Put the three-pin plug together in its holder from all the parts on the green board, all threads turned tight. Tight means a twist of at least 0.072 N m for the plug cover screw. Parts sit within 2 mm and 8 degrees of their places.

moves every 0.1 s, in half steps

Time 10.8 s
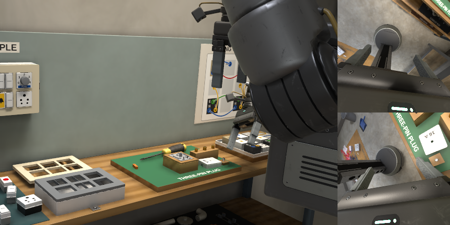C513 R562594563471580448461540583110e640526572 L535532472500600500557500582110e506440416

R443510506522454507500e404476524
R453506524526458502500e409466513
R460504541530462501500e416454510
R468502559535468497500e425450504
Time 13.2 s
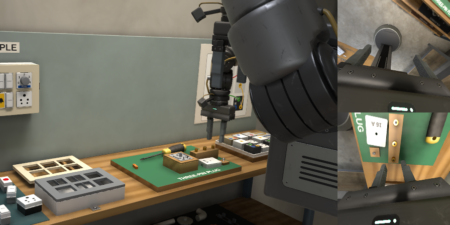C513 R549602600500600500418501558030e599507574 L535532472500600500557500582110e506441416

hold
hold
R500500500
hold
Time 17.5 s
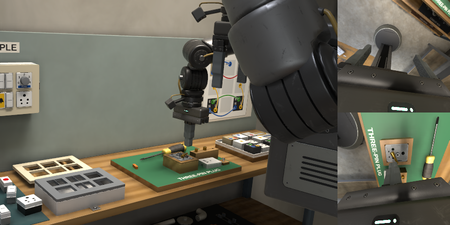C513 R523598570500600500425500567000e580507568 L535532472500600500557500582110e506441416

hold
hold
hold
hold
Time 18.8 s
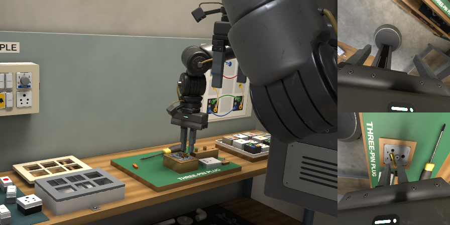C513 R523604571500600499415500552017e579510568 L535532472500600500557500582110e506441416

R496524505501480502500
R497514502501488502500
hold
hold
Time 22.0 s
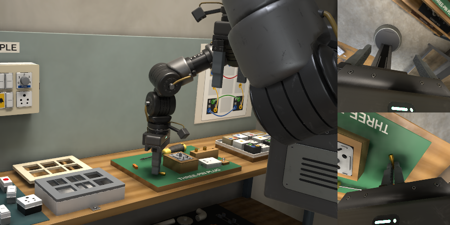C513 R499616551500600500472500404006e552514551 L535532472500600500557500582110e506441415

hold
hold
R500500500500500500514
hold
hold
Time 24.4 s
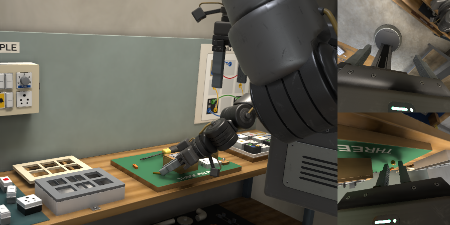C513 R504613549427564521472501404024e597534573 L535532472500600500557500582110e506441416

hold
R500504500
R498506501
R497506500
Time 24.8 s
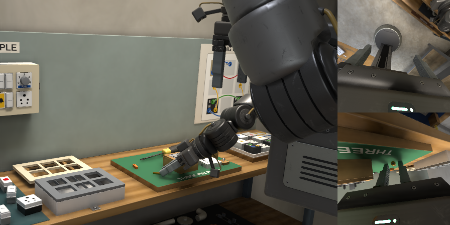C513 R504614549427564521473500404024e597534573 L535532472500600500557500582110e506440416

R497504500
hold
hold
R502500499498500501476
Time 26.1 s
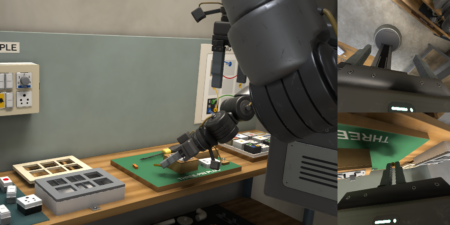C513 R504606550427565520468493405010e599530574 L535532472500600500557500582110e506441416

R518436519441538503500
R523464525422550501500e539460507
R527486528414558500500e542474507
R525490529413562495500
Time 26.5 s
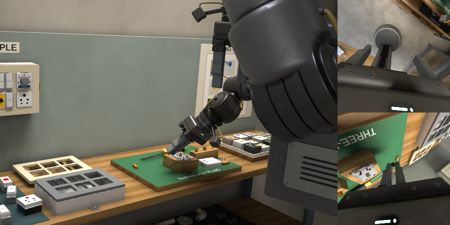C513 R509599555431572508440450438010e607522575 L535532472500600500557500582110e506441416

R527490528414564492500
R527486528414566490500
R528486526416568486500
R528488529418570482500
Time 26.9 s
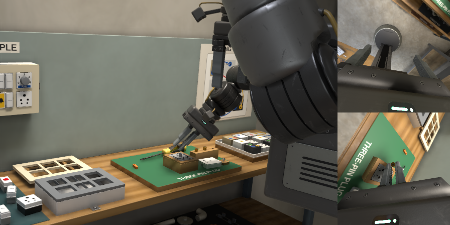C513 R514596560438578494422438506010e615520576 L535532472500600500557500582110e506441416

R528490529421570478500e517488500
R527490528424570475500
R527492528426572472500
R526496526429570469500
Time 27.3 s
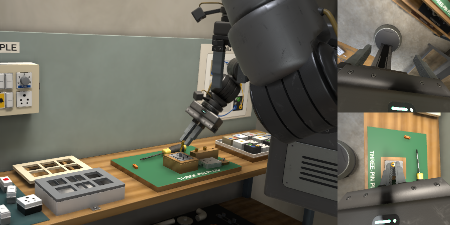C513 R520595566445581480433472569010e617519576 L535532472500600500557500582110e506441416

R522500521442560473500
R516504516459544477500
R509518509478524486500
R502528503
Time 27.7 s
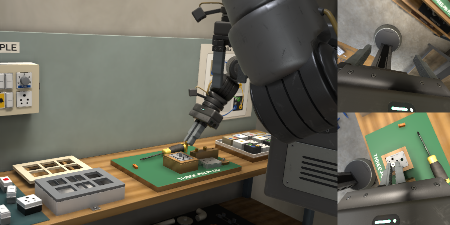C513 R523597569450583473453500588010e616520576 L535532472500600500557500582110e506441416

R500524500
hold
R500500500
hold
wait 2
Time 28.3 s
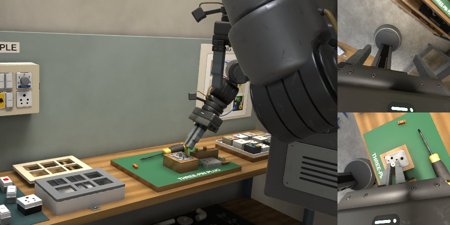C513 R523599569450583473452500588010e616522576 L535532472500600500557500582110e506441416

R500502497
R500506497
R500508497
R500510500
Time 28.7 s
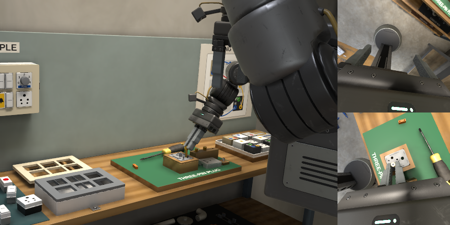C513 R523600569450583473452500588010e616522576 L535532472500600500557500582110e506441416

R500512500
R500512500
R500512500
R500512500
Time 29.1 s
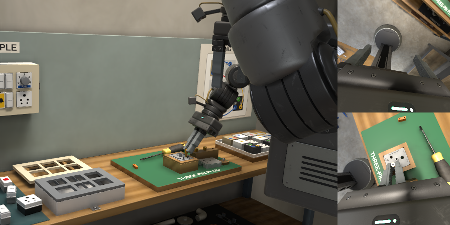C513 R523603569450583473452500588010e615523576 L535532472500600500557500582110e506441416

R500512497
R499510498e494500502
R500508500e496496501
hold
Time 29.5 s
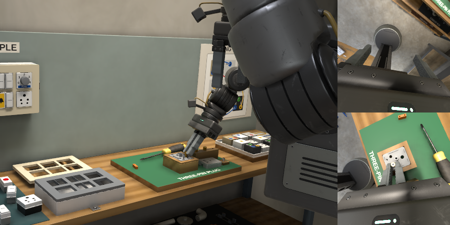C513 R523605569450583473452500588010e615524576 L535532472500600500557500582110e506441416

hold
hold
hold
R500498500500500500510
R499498498500500500508
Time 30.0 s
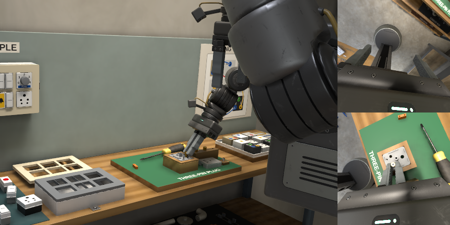C513 R523605569450582473452500588015e615524576 L535532472500600500557500582110e506441416

hold
hold
R502500499
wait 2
R500500500
hold
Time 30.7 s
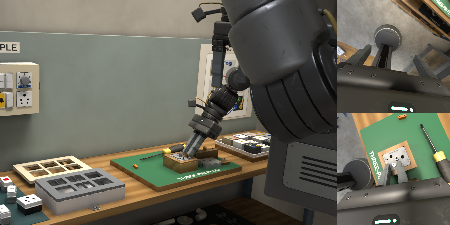C513 R523605569450582473452500588018e615524576 L535532472500600500557500582110e506441416

hold
hold
R504488512505504487507
R511478529511506470500
R523482557524512444500
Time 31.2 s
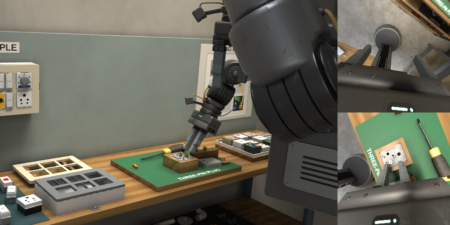C513 R525602573461589478455502589025e611520576 L535532472500600500557500582110e506441416

R534494576535516424500
R530494570533514432500
R520494549524510454500
R514496527514506475500
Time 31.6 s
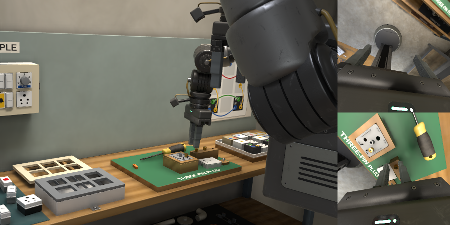C513 R530602585498600498463501593025e588512572 L534532472500600500557500582110e506441416

hold
hold
hold
hold
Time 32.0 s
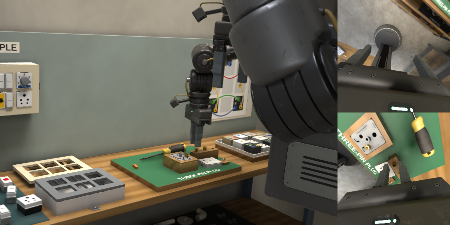C513 R531602585500600500464500593025e585511571 L535532472500600500557500582110e506441416

hold
hold
hold
R499500498
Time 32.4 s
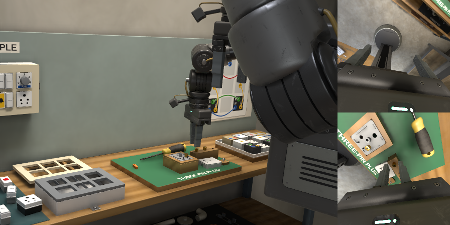C513 R530602585500600500464500593025e585511571 L535532472500600500557500582110e506441416

hold
hold
R500498500
hold
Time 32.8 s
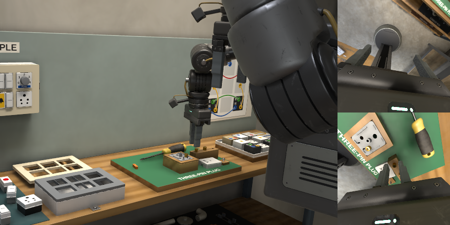C513 R530602585500600500464500593025e585511571 L535532472500600500557500582110e506441416

R502500499
R500506500
R500512500
R500520500
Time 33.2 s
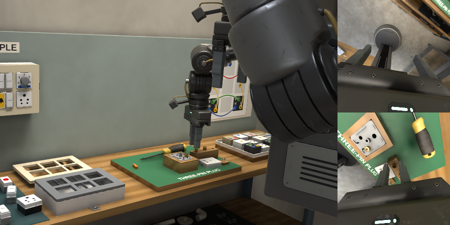C513 R530603585500600500464500593025e585512571 L535532472500600500557500582110e506441416

R500522500
R501518502
R501510502
hold
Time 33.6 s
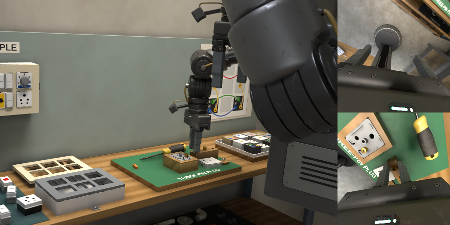C513 R530606585500600500464500593025e584514571 L535532472500600500557500582110e506441416

hold
R499498498500500500475
hold
hold
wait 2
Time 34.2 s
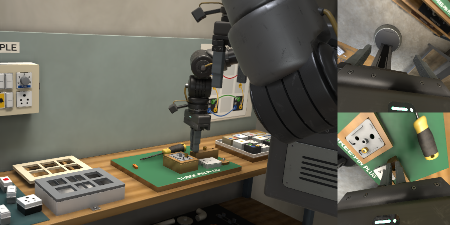C513 R530606585500600500464500593009e584514570 L535532472500600500557500582110e506441416

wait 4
R502500499
R503500500
hold
hold
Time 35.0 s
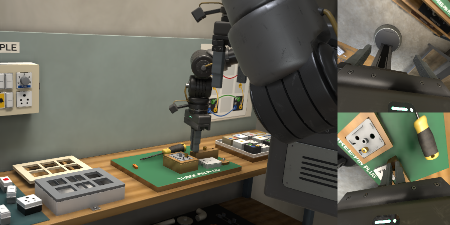C513 R530606585500600500464500593009e585514571 L535532472500600500557500582110e506441416

R501484502
R501468502e502474499
R500444500
R495432493e505450497
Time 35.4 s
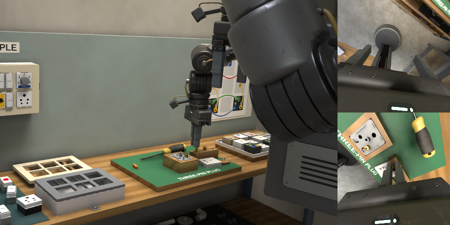C513 R530601585500600500464500593009e585510571 L535532472500600500557500582110e506440416

R483446473500496500500e491454491
R467474450500492500500e474472487
R450494425500488500500e458490483
R438500412500484500500e444494476
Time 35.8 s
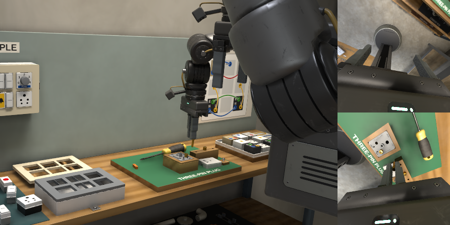C513 R525594577500600500460500592009e581504568 L535532472500600500557500582110e506440416

R443502420500486500500
R459506438500490500500
R480516468
R494526487
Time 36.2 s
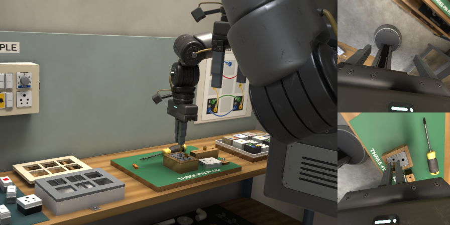C513 R516595564500600501453500588009e573504564 L535532472500600500557500582110e506441416

R500522500
hold
hold
hold
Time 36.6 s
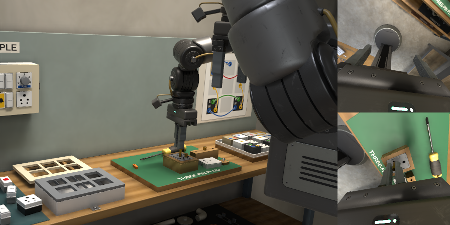C513 R516598564500600500453500588009e572506565 L535532472500600500557500582110e506441416

hold
R500500500500500497500
R500504500502500496500
R502508499504500495500
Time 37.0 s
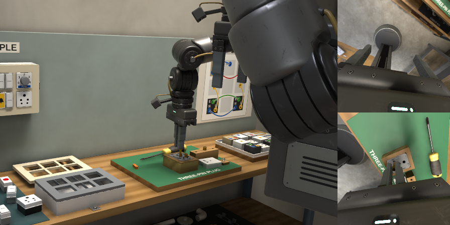C513 R516598564501600501453500588009e571506564 L535532472500600500557500582110e506441416

R502510499
R502512499
R500512500
R500512500
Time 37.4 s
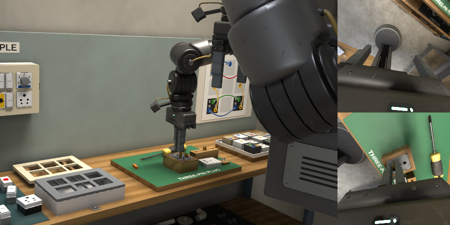C513 R516601564503600502453500588009e570507564 L535532472500600500557500582110e506441416

R500512500
R500512500
R499512498
R499512498
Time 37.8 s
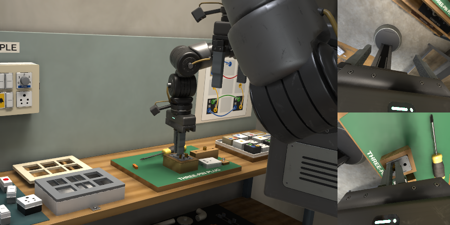C513 R516603564503600502453500588009e570509564 L535532472500600500557500582110e506441416

R500512500
R500510500
R500510500
hold
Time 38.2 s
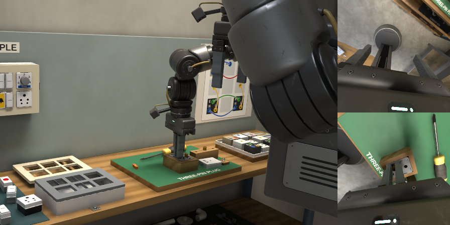C513 R516605564503600502453500588009e569511563 L535532472500600500557500582110e506441416

hold
R502500499
hold
hold
R500500500499500498510
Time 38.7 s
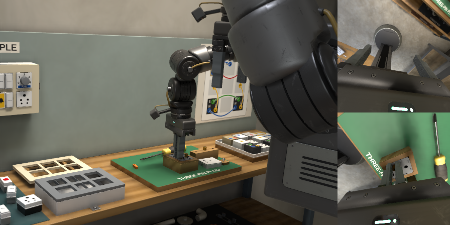C513 R516606564503600502453499588009e569511564 L535532472500600500557500582110e506441416

R500500500499500498509
R500500500500500500500
hold
hold
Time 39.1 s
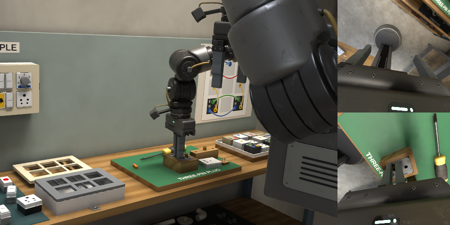C513 R516606564503600502453500588009e569511563 L535532472500600500557500582110e506441416

hold
hold
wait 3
R501486502500502500500
R507474507500508500509
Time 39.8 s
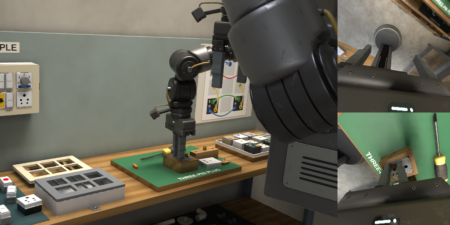C513 R516605564503600502454500589018e569511564 L535532472500600500557500582110e506441416

R524474527501528502500
R543486550501552502500
R564494577500574503500e569504532
R575498589499586506500e576508532
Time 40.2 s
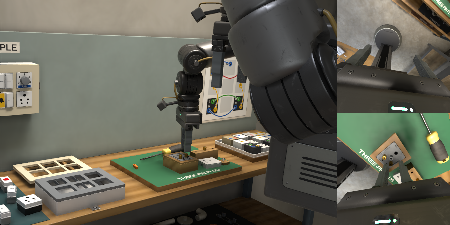C513 R524601573502600501484499599027e578510568 L535532472500600500557500582110e506441416

R579500594501592504500e580508529
R573500586500586503500
R554500562498564501500
R534498537500540500500
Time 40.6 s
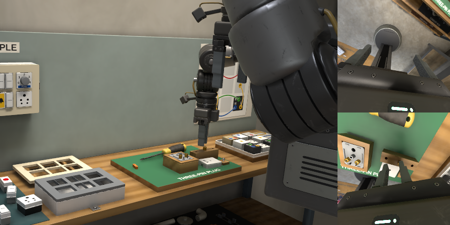C513 R538602590500600500540500592027e592512573 L535532472500600500557500582110e506441416

R513498515500518500500e508494501
hold
hold
hold
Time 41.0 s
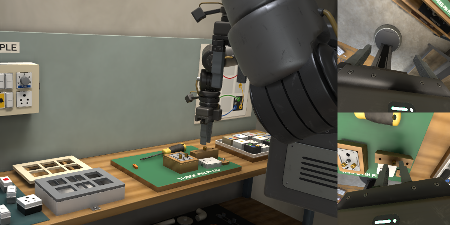C513 R540601592500600500547500588027e593511573 L535532472500600500557500582110e506441416

R500500500
R500502500
R500506500
R500512500
R500520500
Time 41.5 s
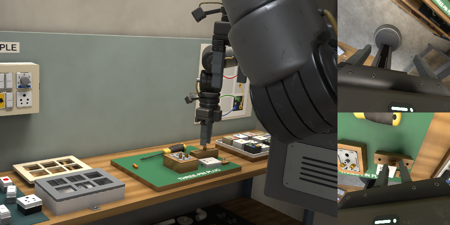C513 R540603592500600500547500588027e593512573 L535532472500600500557500582110e506441416

R500522500
R500518500
R500510500
hold
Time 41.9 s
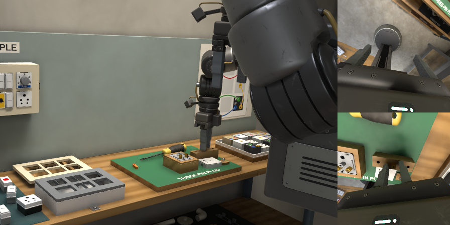C513 R540606592500600500547500588027e593514573 L535532472500600500557500582110e506441416

hold
R499498498501500502473
hold
R500500500500500500500
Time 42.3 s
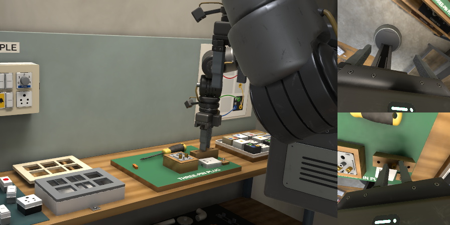C513 R540606592500600500547500588023e593514573 L535532472500600500557500582110e506441416

hold
hold
hold
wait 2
R500484500
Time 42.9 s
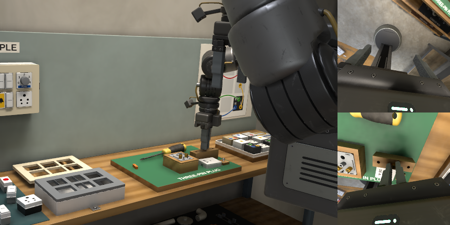C513 R540606592500600500547500588011e593514573 L535532472500600500557500582110e506441416

R500466500
R500442500
R497434495500502500500e505454497
R478450479500512500500e484458492
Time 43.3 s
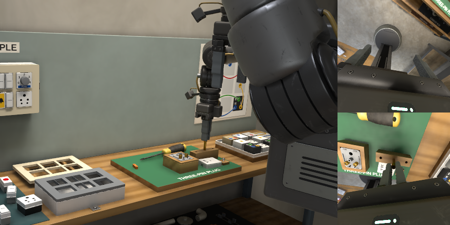C513 R540597592500600500548500588011e594508573 L535532472500600500557500582110e506441416

R453476462500522500500e459480487
R427496442499534498500e437494481
R410500429500544500500e423494474
R409500427500544500500e419494469
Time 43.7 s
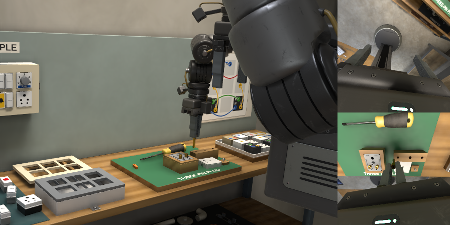C513 R527594582500600500566500575011e583505569 L535532472500600500557500582110e506441416

R422500435500538500500e430502471
R450508457500524500500e455512481
R479516481500512500500e476512490
R497514495
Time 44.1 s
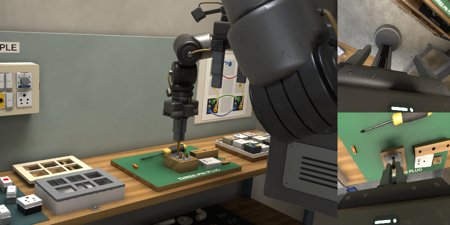C513 R515595572500600500579500562011e572506565 L535532472500600500557500582110e506441416

hold
R500500500
hold
hold
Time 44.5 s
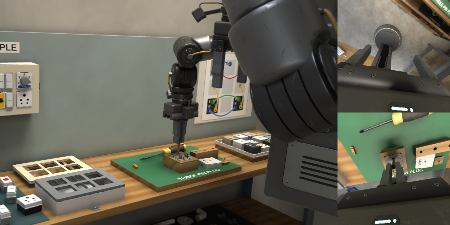C513 R516596572500600500579500562011e572507565 L535532472500600500557500582110e506440416

R500500500501500502500
R500504500502500503500
R500506500502500503500
R502510499
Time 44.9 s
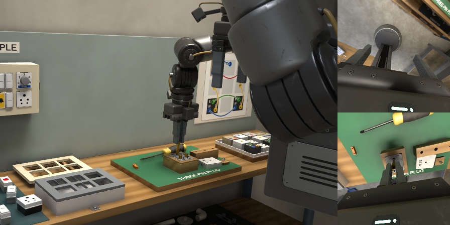C513 R515597572499600501579500562011e573507565 L535532472500600500557500582110e506441416

R502510499
R500512500
R500512500
R500514500
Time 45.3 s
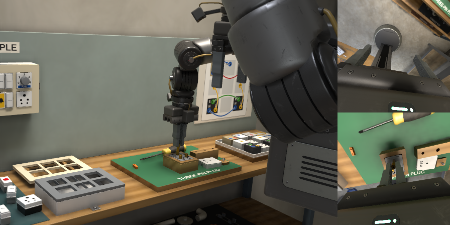C513 R516599572499600501579500562011e573508565 L535532472500600500557500582110e506440416

R500512500
R500512500
R500510500
R500512500
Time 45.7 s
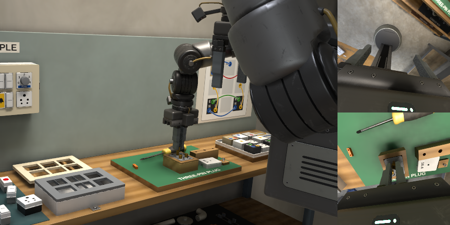C513 R516602572499600501579500562011e573510565 L535532472500600500557500582110e506440416

R500512500
R502512499
R500512497
R499512498
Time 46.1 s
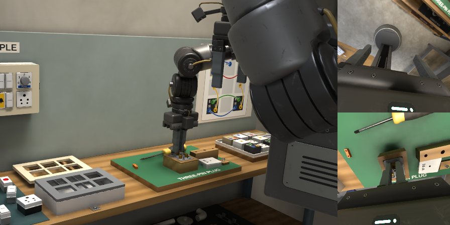C513 R516604572499600501579500562011e573512565 L535532472500600500557500582110e506440416

R500510500
hold
hold
R500500500500500500510
